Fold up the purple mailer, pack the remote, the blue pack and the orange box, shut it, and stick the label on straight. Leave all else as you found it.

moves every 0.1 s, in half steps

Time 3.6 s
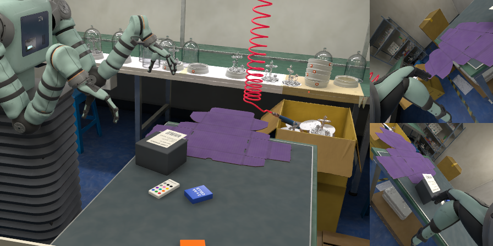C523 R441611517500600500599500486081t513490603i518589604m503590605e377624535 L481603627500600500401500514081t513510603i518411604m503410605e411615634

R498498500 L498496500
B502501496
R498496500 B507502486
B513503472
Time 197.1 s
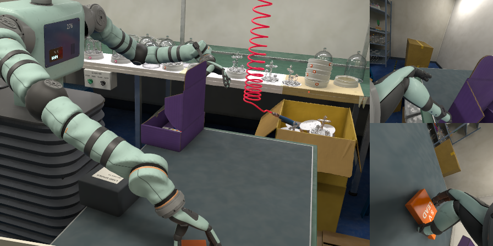C523 R513642406502595469600499505050t513509604i517572605m504572605e428572447 L531603593474549417405500530081t513510603i518412605m503411606e452595663

Ri500488499m500493499
hold
Rt501513499m500494499
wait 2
R494498501
R496488501
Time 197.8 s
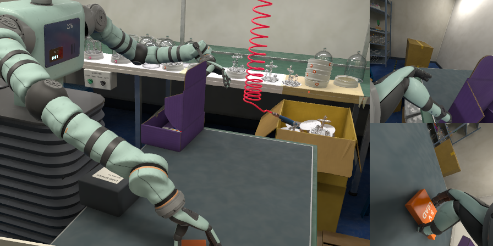C523 R513642406502595469600500505050t513509605i517571605m504571605e428572447 L531603593474549417405500530081t513510603i518412605m503411606e452595663

R496472501
R496442503
R494424503e484438470
R494442503
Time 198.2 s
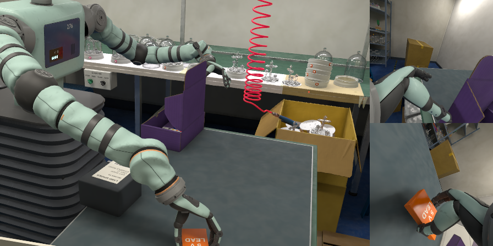C523 R513632406502595469600500505050t513508605i517570605m504571605e425563441 L531603593474550417405500530081t513510603i518412605m503411606e452595663

R496472503
R498490502
hold
hold
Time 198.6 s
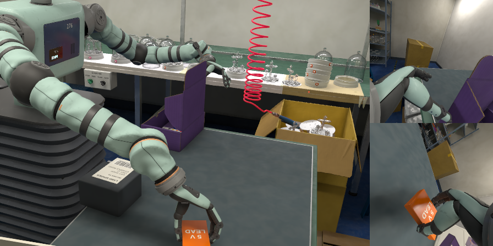C523 R513628406501595469600500505050t513508605i517570605m504571605e424561440 L531603593474550417405500530081t513510603i518412605m503411606e452595663

hold
hold
hold
R467470478500492500500
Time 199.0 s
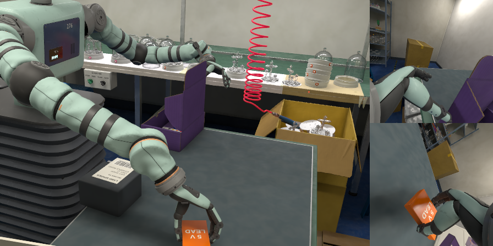C523 R512628406502595469600500506050t513508605i517570605m504571605e424561440 L531603593474550417405500530081t513510603i518412605m503411606e452595663

R438446460500486500500
R427442486500484498500
R431452526500482500500
R447470566500482500500
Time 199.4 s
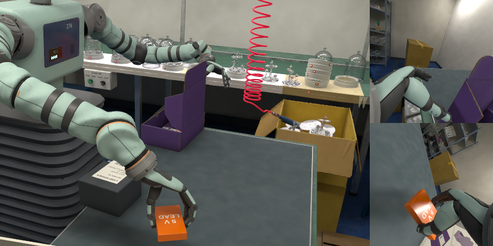C523 R498617405506595469598500519050t513508605i517570605m504571605e407551430 L531603593474550417405500530081t513510603i518412605m503411606e452595663

R465486594502482500500
R474496605502482502500
R476500606502484502500
R476500606502484502500e494484499
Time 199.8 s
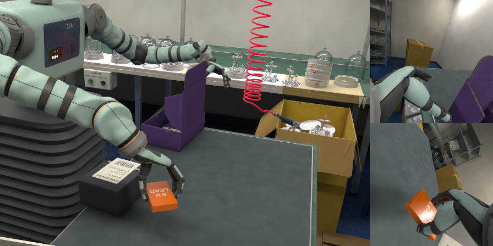C523 R493617428510595470595500531050t513508605i517570605m504571605e400545427 L531603593474549417405499530081t513510603i518412605m503411606e452595663

R476498606500482502500
R476498606500482500500
R476500606502482500500
R476500606502482500500
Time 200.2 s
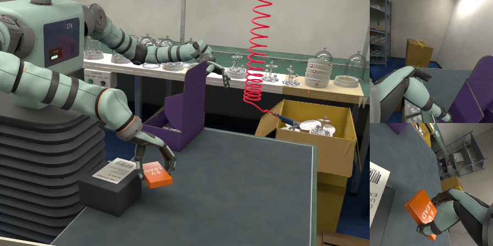C523 R488617451514595472590500544050t513508605i517570605m504571605e399544427 L531603593474550417405500530081t513510603i518412605m503411606e452595663

R478500606502482500500
R478500604500484502500
R478500602500484502500
R478500602502482500500
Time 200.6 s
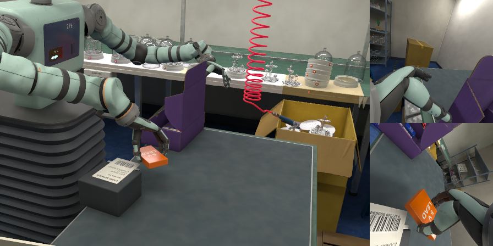C523 R483618474517595474584500555050t513508605i517570605m504571605e403548428 L531603593474550417405500530081t513510603i518412605m503411606e452595663

R478500602502482500500
R478498602500482500500e547520520
R478498602500482500500t500514498m500496500e552518523
R478500602502484500500e557522530
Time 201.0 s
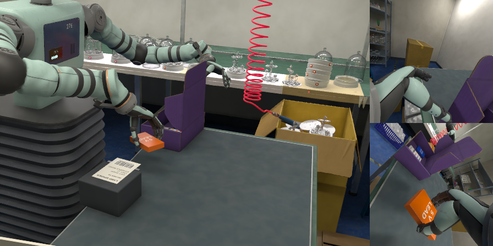C523 R479618497521595476576500566050t513508604i517570605m504571605e413552432 L531603593474550417405500530081t513510603i518412605m503411606e452595663

R478500604502484500500
R478500602500482500500
R478498602500482500500
R480498602500484500500
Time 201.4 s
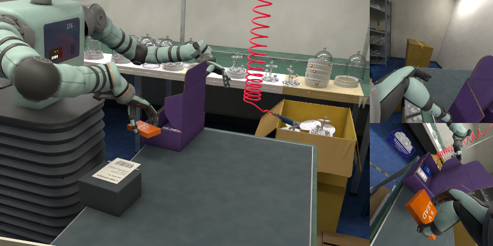C523 R474618520523595479566500575050t513508604i517570605m504571605e426558441 L531603593474550417405500530081t513510603i518412605m503411606e452595663

R484498601502484500500
R496498602502482502500
R512498599500482500500
R537498590500484500500
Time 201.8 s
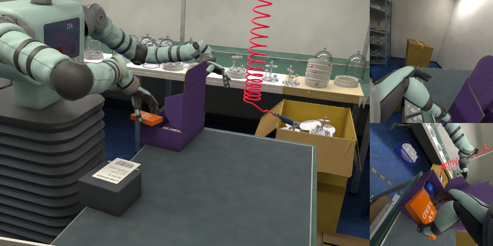C523 R476619543525595482556501583050t513508604i517570605m504571605e440563457 L531603593474550417405500530081t513510603i518412605m503411606e452595663

R557502577502484500500
R565518562502482500500e533502560
R562536542502482498500
R535564507502482498500
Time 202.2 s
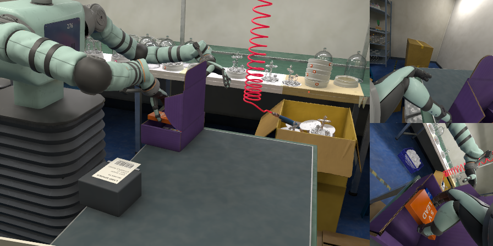C523 R489625556527595486545501589050t512508604i517570605m504571605e448564471 L531603593474549417405500530081t513510603i518412605m503411606e452595663

R505582479502484498500
R495566478
R495542491
R497528496
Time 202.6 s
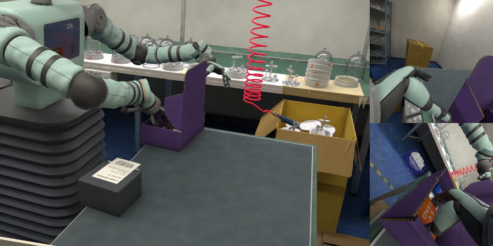C523 R488639553528595488540500592050t512508604i517570605m504571605e445573470 L531603593474550417405500530081t513510603i518412605m503411606e452595663

R498520498t501511500i500492500m500496500
R498510498t500504500i500497500m500499500
Rt500499500i500501500m500501500
Ri500502500m500502500
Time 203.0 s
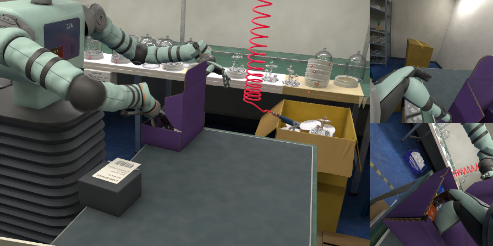C523 R488641553529595488540499592053t512506604i517571605m504572605e444576471 L531603593474549417405500530081t513510603i518412605m503411606e452595663

Rt500499500i500502500m500502500
Rt500498500i500503500m500503500
Rt500494500i500506500m500506500
Rt500495500i501506500m500505500
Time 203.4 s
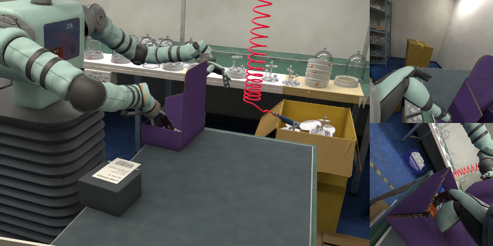C523 R489641553529595488540499592060t512503604i517574605m504576605e444576471 L531603593474549417405500530081t513510603i518412605m503411606e452595663

Rt500497500i501506500m500502500
Ri502505500
hold
R498498498
hold
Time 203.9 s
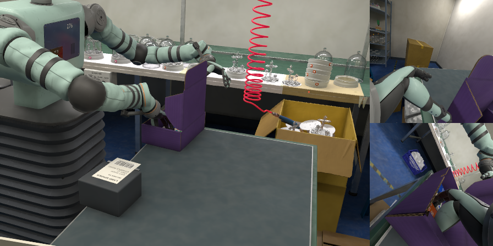C523 R489641553529595488540499592063t512502605i518578605m504577605e444576471 L531603593474549417405500530081t513510603i518412605m503411606e452595663

hold
R498490500t501498500i501501500
R501454504
R503414510t500499500i500499500
R507402519500498500500t500501500i499498500
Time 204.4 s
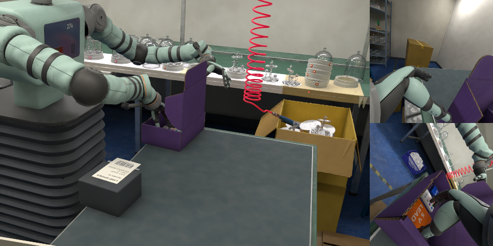C523 R489632554529595488540500592065t513501605i519579605m504577605e446569470 L531603593474549417405500530081t513510603i518412605m503411606e452595663

R510410527e525430519
R507442519
R501474508
R498490500
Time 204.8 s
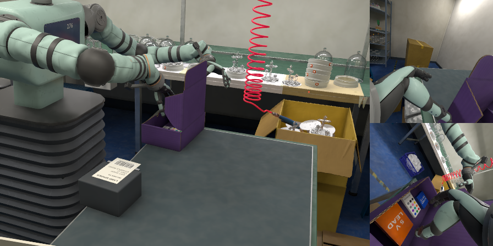C523 R491619558529595488539500592063t513502605i518578605m504577605e450559473 L531603593474549417405500530081t513510603i518412605m503411606e452595663

hold
hold
hold
hold
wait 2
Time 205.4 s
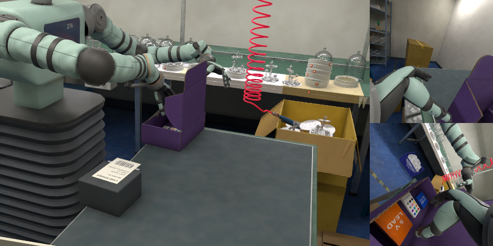C523 R491619558529595488539500592063t513502605i518578605m504577605e450559473 L531603593474549417405500530081t513510603i518412605m503411606e452595663

R497498496
hold
hold
hold
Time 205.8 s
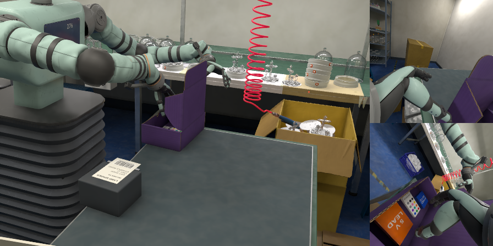C523 R491619558529595488539500592063t513502605i518578605m504577605e449559473 L531603593474549417405500530081t513510603i518412605m503411606e452595663

B497502496
B487509486
B474519474
B465526464
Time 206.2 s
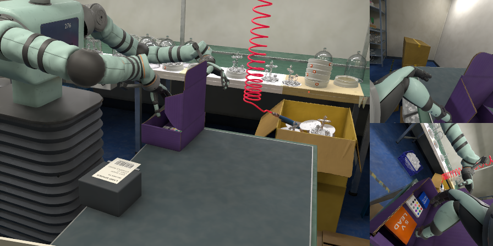C523 R486619558528595487544499590063t513502605i518578605m504577605e442559476 L528604591469550419406499535081t513510603i518412605m503411606e452595666

B461529460
B463527462
B471521471
B484512483
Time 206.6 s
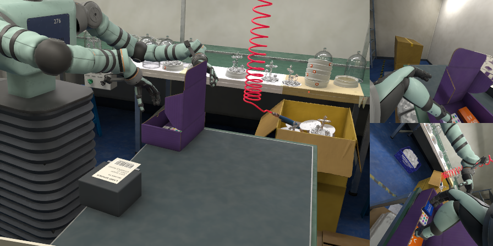C523 R473618566527595483553500585063t513502605i518578605m504577605e421559486 L518603594461549422411500545081t513510603i518412605m503411606e453595673

hold
hold
hold
hold
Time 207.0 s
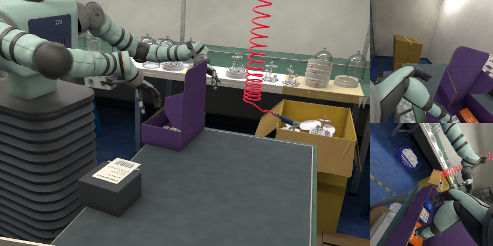C523 R475619563526595484554499584063t513502605i518578605m504577605e419559487 L520604591461550423411499545081t513510603i518412605m503411606e454595673

hold
hold
hold
hold
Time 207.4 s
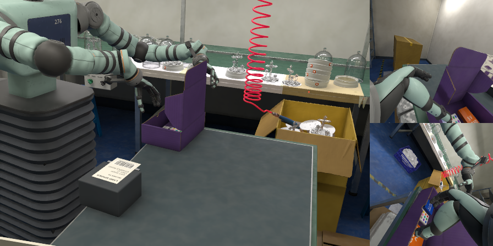C523 R474619564526595483554500584063t513502605i518578605m504577605e419559487 L519603593461549422411500545081t513510603i518412605m503411606e453595674

hold
hold
R494490471512506502500t500506500i500494500m500495500 L526490484500498500500
R491482439525514507500t500511500i500488500m500489500 L554486464500496498500
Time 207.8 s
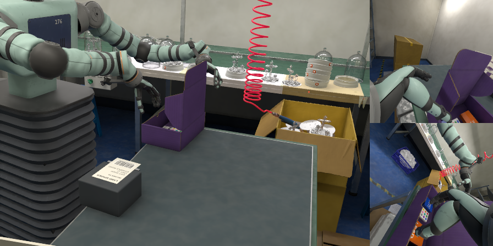C523 R474618560524596489557495582057t513505605i518574605m504575606e417559484 L524603590461549422410500544081t513510603i518412605m503411606e455594672

R493482422529516508500t500503500i500498500m500499500 L543494444
R493484422529516508500t500507500i500496500m500498500 L519504437502496498500
R492484426529516506500t499502500i500496500m500496500 L502504459
R490482429529516506500t499504500i500495500m500495500
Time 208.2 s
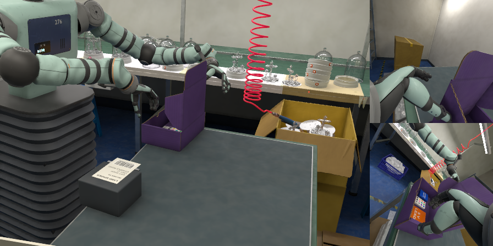C523 R473615543518598509567481572045t513511605i518567605m504569606e405560469 L529604580463550422410500543081t513510603i518412605m503411606e461594663

R492482428527516508500t500499500i500499500m500498500
R496482430527516508500t500506499i500497499m500499499
R507480430529516508500t500501500i500499500m500498500
R517476433529516508500t500503500i500497500m500497500
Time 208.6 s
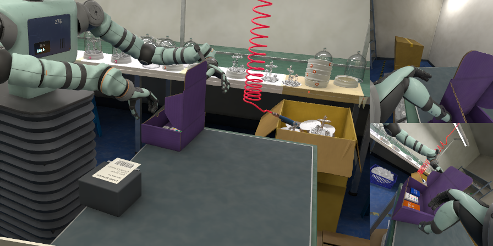C523 R474610528514595528577472558040t513514604i517565605m504567605e394557461 L528604581464550422409500542081t513510603i518412605m503411606e461595663

R533470447527516506500t500499500i500500501m500498500
R545468463529516506500
R554468482529518508500i500501500 L498496500
R561470500529518508500
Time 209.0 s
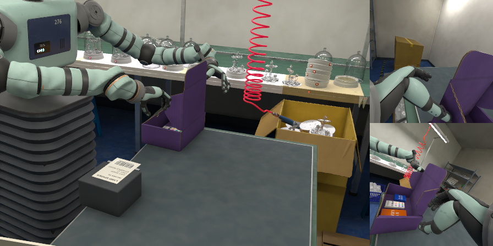C523 R485604522513587546585466540039t513513604i517565606m504565605e393562461 L529603580464550422409500542081t513510603i518412605m503411606e461595663

R562472510529516506500
R560476514527516506500
R552488525527516506500
R539500535525514505500
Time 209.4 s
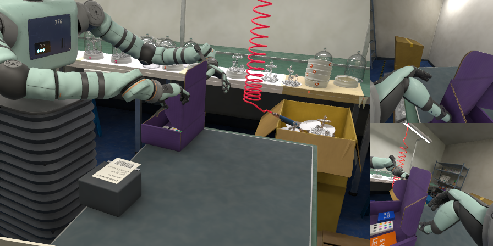C523 R498600527515577562591464522040t513513604i518565605m504565605e401568468 L529604580464550422409500542081t513510603i518412605m503411606e461595663

R522502525517510504500
R508500511
hold
hold
